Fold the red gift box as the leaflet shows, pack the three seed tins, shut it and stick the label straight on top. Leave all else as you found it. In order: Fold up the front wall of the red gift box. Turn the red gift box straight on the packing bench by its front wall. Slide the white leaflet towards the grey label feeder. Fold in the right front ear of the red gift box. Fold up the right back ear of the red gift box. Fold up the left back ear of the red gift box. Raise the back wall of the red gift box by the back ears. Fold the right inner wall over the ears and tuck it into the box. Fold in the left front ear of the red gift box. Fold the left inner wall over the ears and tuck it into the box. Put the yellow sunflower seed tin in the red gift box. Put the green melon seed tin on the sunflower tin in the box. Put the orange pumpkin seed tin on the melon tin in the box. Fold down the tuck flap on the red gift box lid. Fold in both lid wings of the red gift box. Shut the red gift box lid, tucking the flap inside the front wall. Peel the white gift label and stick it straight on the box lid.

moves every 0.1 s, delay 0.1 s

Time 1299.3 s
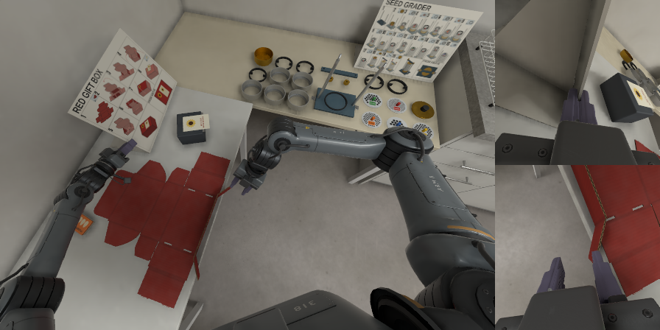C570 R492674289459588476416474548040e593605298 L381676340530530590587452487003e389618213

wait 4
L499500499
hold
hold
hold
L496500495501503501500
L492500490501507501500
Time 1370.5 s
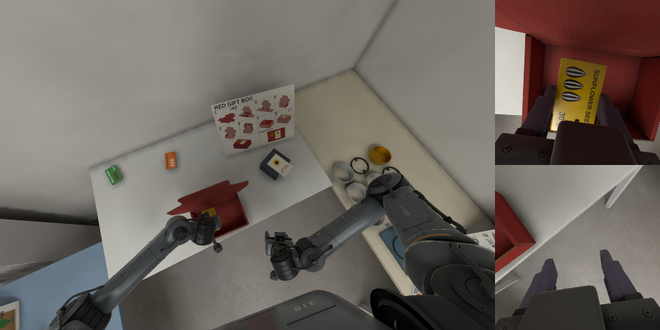C570 R531710250501593538600500497061e601629276 L463717266491597524593500536057e405639199

L515533508e511501520
L506542503e505498518
L500543501e505498515
L498535499e505500510
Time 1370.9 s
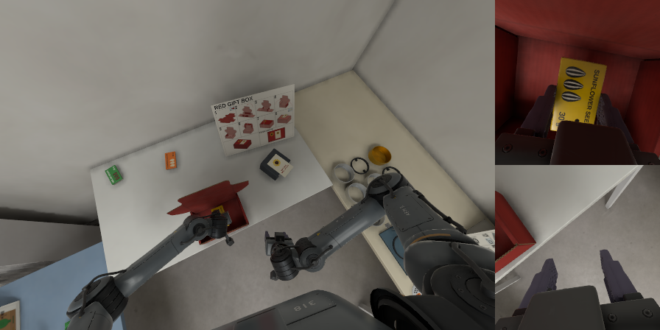C570 R531710250501593538600500497061e601629276 L469733269490597523592500539057e412641208

L499525499501500500515e505501506
L499513499
hold
hold
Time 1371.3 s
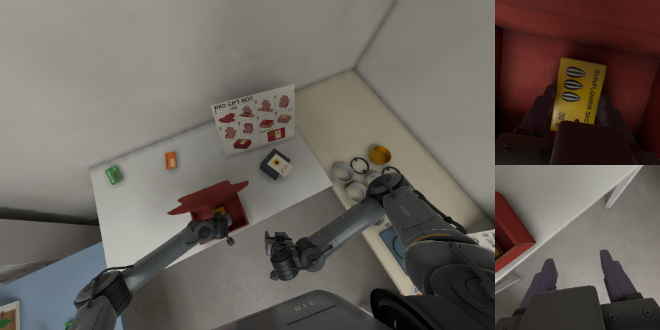C570 R531710250501593538600500497061e601629276 L469742269490596524592500539067e414641211

hold
R500500500
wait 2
L500480500
L500459499
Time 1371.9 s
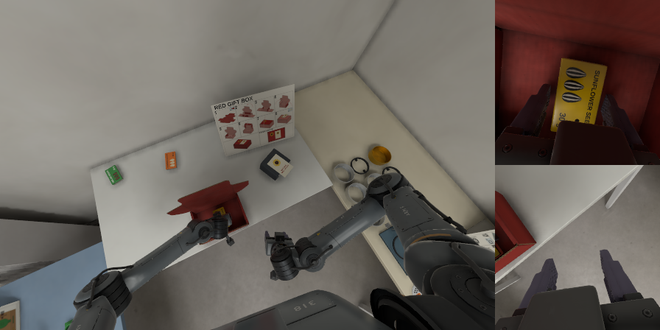C570 R531710250501593538600500497061e601629276 L469741269490596524592500539072e414641211

L497454498e490499484
L494458495499500500503e493501483
L487465490
L479472484500499500504
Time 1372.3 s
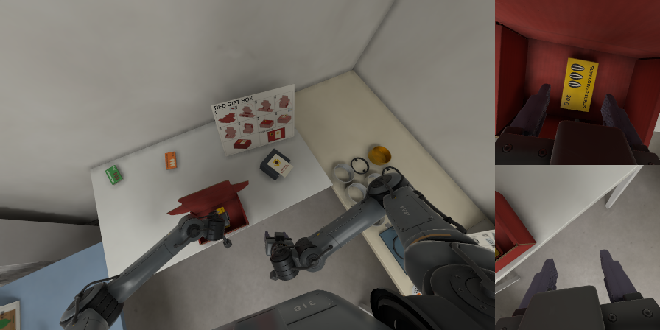C570 R531710250501593538600500497061e601629276 L468721267490597524592499539072e410641204

L471481476
L465487471500500501507
L463489470e466475474
L463490470e465470475
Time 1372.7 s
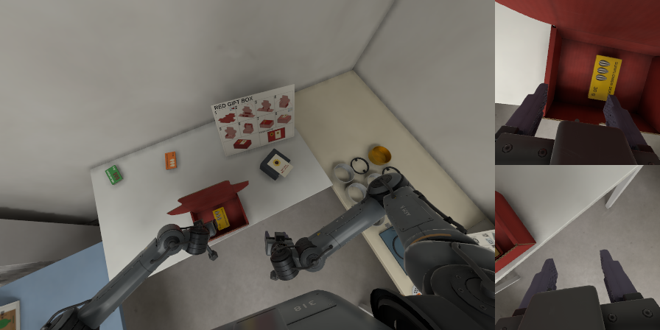C570 R531710250501593538600500497061e601629276 L455714256490596524592500539079e401636192

L463491469e466466474
L464491468499500500505e468462474
L464490469
L466491472
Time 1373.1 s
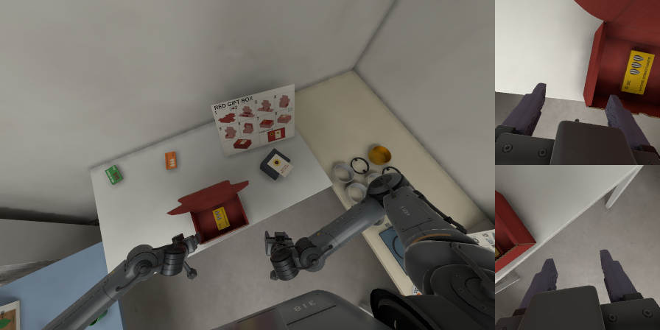C570 R531710250501593538600500497061e601629276 L439709243490597524592500539084e386622180

L479494483
L493498495
hold
hold
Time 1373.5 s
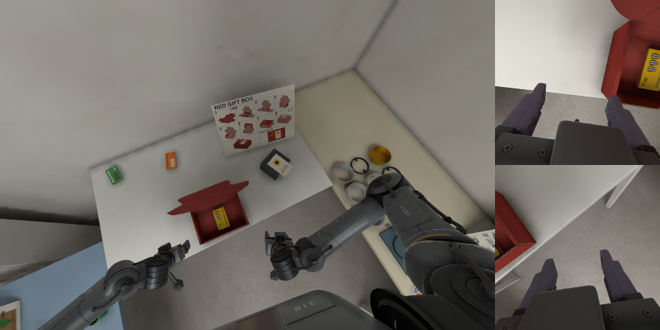C570 R531710250501593538600500497061e601629276 L431707237490597524592500539084e379610173

hold
hold
B499504495
B496516481
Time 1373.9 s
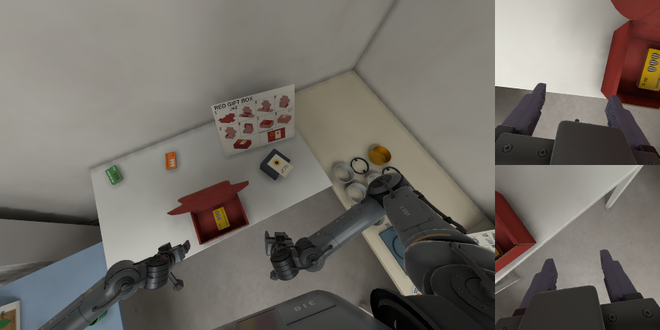C570 R531710250501593538600500497061e601629276 L431707236490597524592500539084e380610173

B493531463
L497499498500500500500 B490543449
B489549443
B490547445
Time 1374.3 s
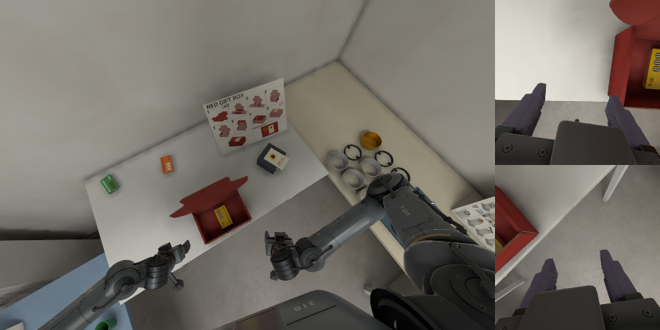C570 R531710250501593538600500497061e601629280 L431707236490597524592500539084e382611172

B492538456
B495523473
B497510488
B494511485
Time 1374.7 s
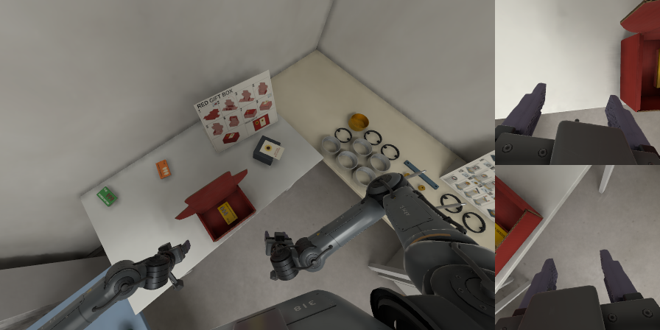C570 R530710250501593538600500497061e601629277 L431707236490597524592500539084e380610173

B488523469
B482537452
B479545444
B479545444
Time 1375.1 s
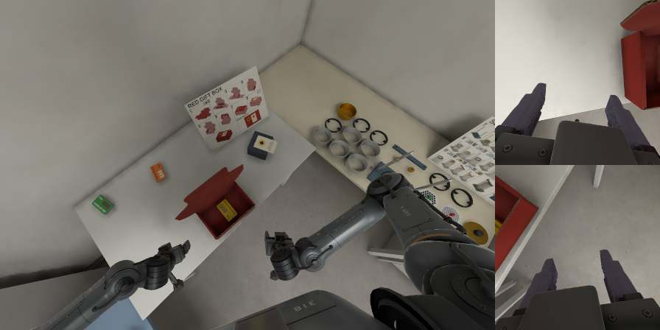C570 R531710250501593538600500497061e601629280 L431707236490597524592500539084e382610173

B482538452
B488526467
B494512485
B494508488
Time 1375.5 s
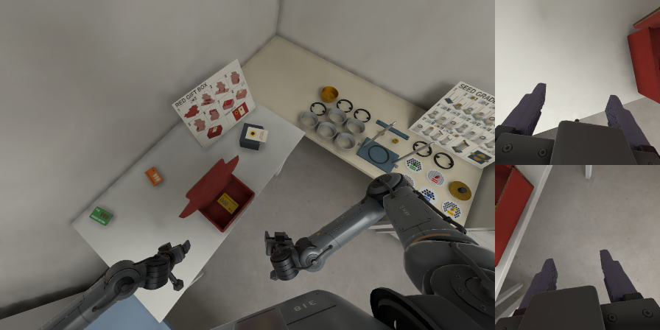C570 R530710250501593538600500497061e601629277 L431707236490597524592500539084e380610173

B486516474
B476529456
B469538446
B468539443
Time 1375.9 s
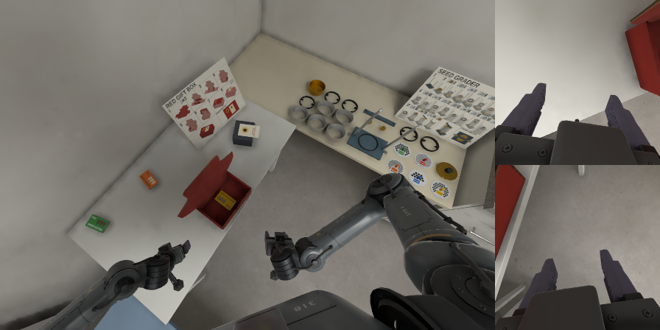C570 R531710250501593538600500497061e601629280 L432707237490597524592500539084e381610173

B472535449
B480526462
B490513481
hold
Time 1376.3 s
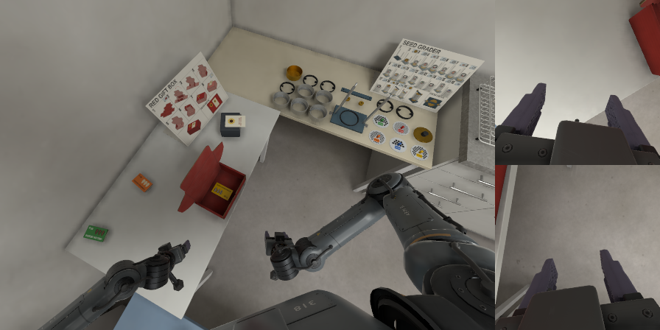C570 R530710250501593538600500497061e601629277 L431707236490597523592500539084e379610174

hold
hold
hold
hold
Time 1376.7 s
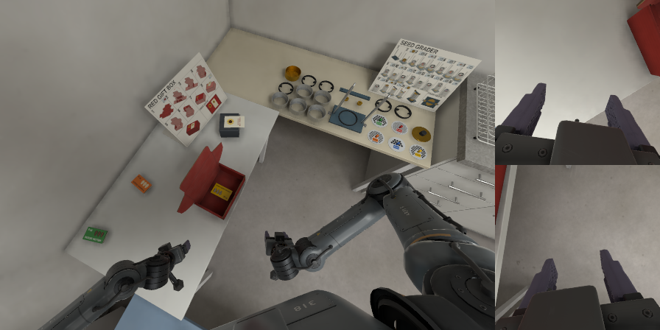C570 R531710250501593538600500497061e601629276 L431707236490597524592500539084e379610173

L500500500
hold
hold
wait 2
L499500502
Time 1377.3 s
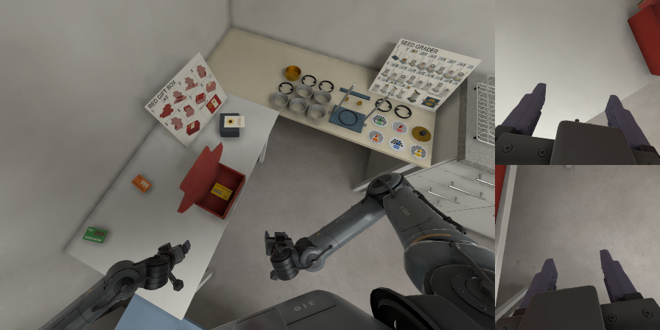C570 R531710250501593538600500497061e601629276 L431707236490597524592500539084e379610173

L495500507501499501500
L489499517503499503500
L481498527504498504500
L473496536505497506500e503507504
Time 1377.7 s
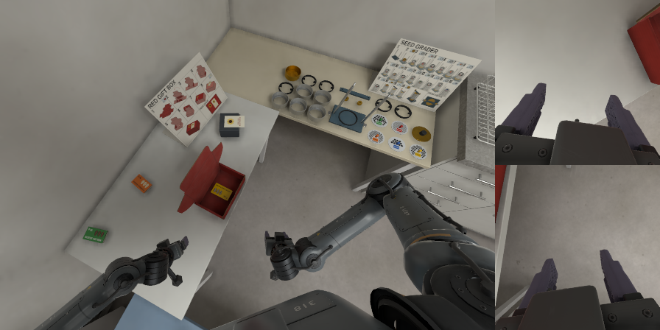C570 R531710250501593538600500497061e601629276 L429707240488596525592501540084e379611174

L465492544507496507500e505508504
L458489549507494508500e504509507
L450484554508492509500e505510510
L443479556508491509500e506510510
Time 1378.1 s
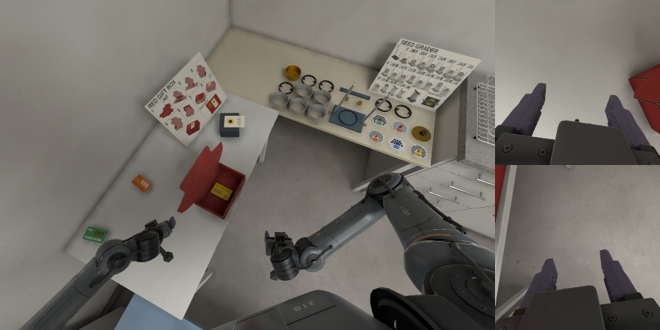C570 R531710250501593538600500497061e601629276 L411703261474591534587507548084e381614177

L436475553508489509500e506510511
L430471549508486509500e507511512
L425468542507484507500e508512512
L423468532506483505500e508511513
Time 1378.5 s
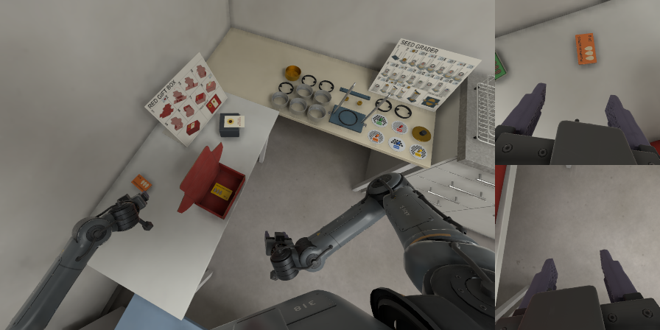C570 R531710250501593538600500497061e601629276 L382692283456582537576512564084e384619182

L422470519504482504500e508510512
L424473507503481502500e509511512
L429480497503481499500e509511511
L437488487502483496500e510512510
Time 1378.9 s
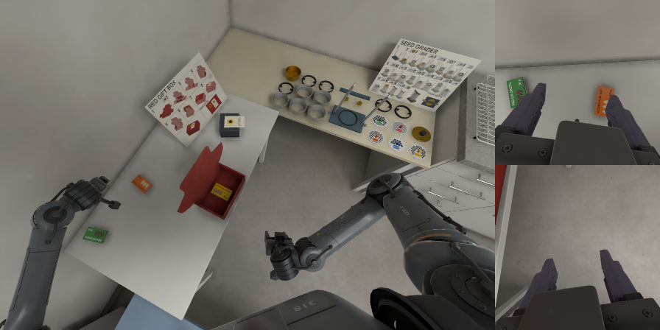C570 R531710250501593538600500497061e601629276 L352681290445579529558510581084e388624188

L445496479501484495500e512512509
L455505473500486493500e513512507
L465514469499489492500e514513506
L473520466499491492500e515514504
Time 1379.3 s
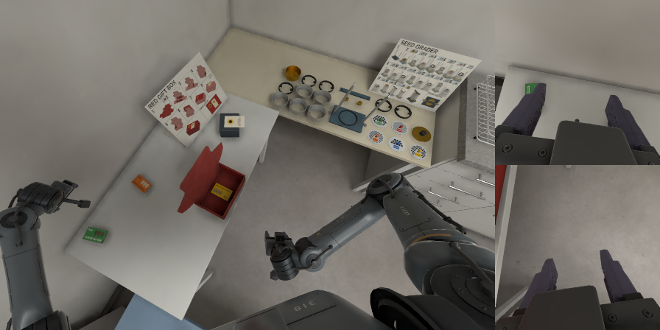C570 R531710250501593538600500497061e601629276 L326680279448584516536504593084e393629192

L480525465498492491500e515513503
L487528464498493491500e515512502
L493529465498494491500e514512500
L498530466498495491500e513511500
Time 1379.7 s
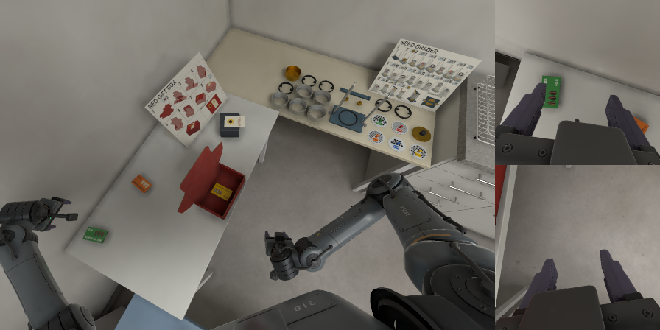C570 R531710250501593538600500497061e601629276 L319691264460591509525502597084e399635194

L501528470499496492500e512509500
L504525475499497493500e510507499
L505521479499498494500e508505500
L504515484499498495500e506504500
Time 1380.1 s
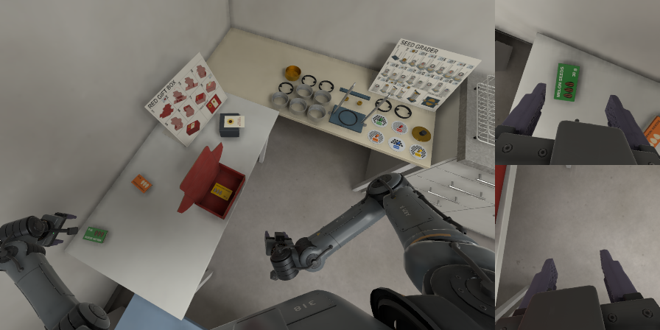C570 R531710250501593538600500497061e601629276 L320703252471596506520500598084e405639194

L503509491e504503500
L502504497
L501501499500500500500
hold
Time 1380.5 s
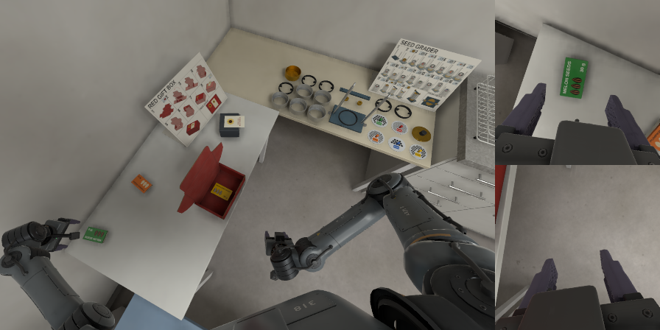C570 R531710250501593538600500497061e601629276 L321706248474597505519500598084e407641194

hold
hold
R500502500 L499502500
R500508500e500508500 L499508500e499508500
R500517500e500517500 L500516500e500517500
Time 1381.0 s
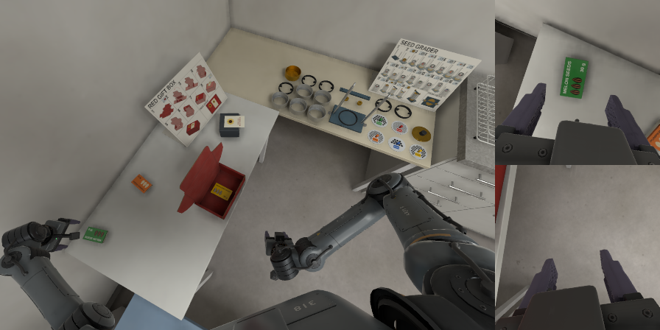C570 R531710250501593538600500497061e601630276 L321707248474597505519500598084e407640194

R501523500e500522500 L501523500e500521500
R500525500e499522499 L500525500e499520500
R499523500e499521499 L500523500e499520500
R499521500e500520500 L500521500e500520500
